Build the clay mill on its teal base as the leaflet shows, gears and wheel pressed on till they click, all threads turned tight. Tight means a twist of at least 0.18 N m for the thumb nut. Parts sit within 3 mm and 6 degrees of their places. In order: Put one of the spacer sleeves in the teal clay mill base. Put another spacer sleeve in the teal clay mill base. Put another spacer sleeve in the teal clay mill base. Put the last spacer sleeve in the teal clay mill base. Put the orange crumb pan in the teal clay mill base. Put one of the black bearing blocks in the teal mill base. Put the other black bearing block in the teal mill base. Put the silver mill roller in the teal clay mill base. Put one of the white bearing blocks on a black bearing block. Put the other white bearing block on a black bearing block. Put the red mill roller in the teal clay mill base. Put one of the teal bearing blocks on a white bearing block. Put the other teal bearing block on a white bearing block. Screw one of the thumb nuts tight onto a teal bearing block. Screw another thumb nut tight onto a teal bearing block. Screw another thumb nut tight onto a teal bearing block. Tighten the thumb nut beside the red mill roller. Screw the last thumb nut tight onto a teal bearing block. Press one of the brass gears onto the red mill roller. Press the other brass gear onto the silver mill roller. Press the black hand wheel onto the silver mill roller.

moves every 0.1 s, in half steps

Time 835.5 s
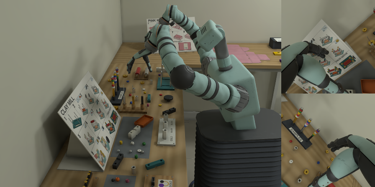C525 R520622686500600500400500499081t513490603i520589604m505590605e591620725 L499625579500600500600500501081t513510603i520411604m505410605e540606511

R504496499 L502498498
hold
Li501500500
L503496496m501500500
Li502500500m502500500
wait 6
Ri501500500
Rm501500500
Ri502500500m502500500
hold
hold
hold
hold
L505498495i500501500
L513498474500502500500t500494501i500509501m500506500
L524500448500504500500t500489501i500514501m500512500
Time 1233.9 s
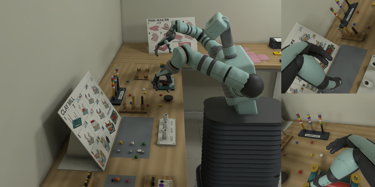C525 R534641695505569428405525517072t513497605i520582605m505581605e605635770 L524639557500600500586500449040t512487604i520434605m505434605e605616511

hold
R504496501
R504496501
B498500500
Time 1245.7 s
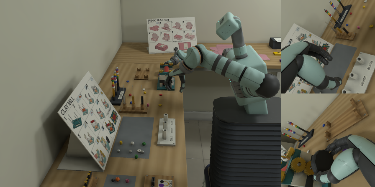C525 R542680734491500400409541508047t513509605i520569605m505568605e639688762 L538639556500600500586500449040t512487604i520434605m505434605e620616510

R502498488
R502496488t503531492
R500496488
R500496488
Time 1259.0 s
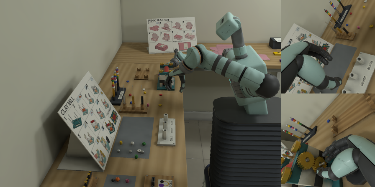C525 R541680724491500400409541508024t512521604i520558605m505558605e639690760 L538639556500600500586500449040t512487604i520434605m505434605e619616510

hold
R502496498
hold
hold
R505496527
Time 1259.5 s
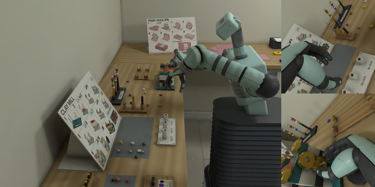C525 R541680724491500400409541508024t512521604i520558605m505558605e639690760 L538639556500600500586500449040t512487604i520434605m505434605e619616510

R507496550
R506498536
R504498513
R502496500
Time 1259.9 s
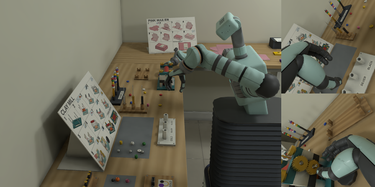C525 R542680731491500400409541508024t512521604i520558605m505558605e639689761 L538639556500600500586500449040t512487604i520434605m505434605e619616510

hold
hold
hold
Rt500494500i500506500m500506500
Rt500489500i500511500m500511500
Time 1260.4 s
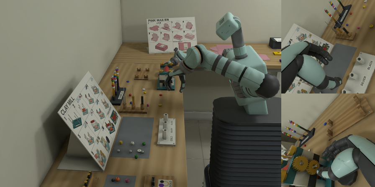C525 R542680731491500400409541508027t512520604i520559605m505559606e639689761 L538639556500600500586500449040t512487604i520434605m505434605e619616510

Rt500484500i500516500m500516500
hold
hold
hold
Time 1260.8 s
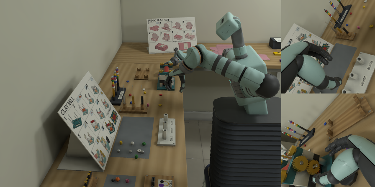C525 R542680731491500400409541508057t512505604i520574605m505574606e639689761 L538639556500600500586500449040t512487604i520434605m505434605e619616510

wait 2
R502498500
R502498502
R503496507
R504496511
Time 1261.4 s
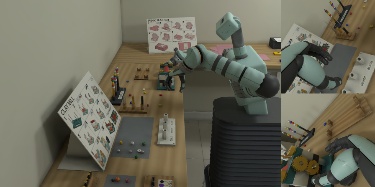C525 R542680732491500400409541508058t512504604i520575605m505575606e639689761 L538639556500600500586500449040t512487604i520434605m505434605e619616510

R502498511
hold
R502496500
hold
hold
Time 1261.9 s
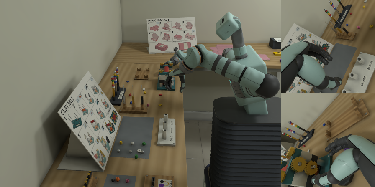C525 R542680733491500400409541508058t512504604i520575605m505575606e639688762 L538639556500600500586500449040t512487604i520434605m505434605e619616510

R503496494
R502496488500500502500
hold
hold
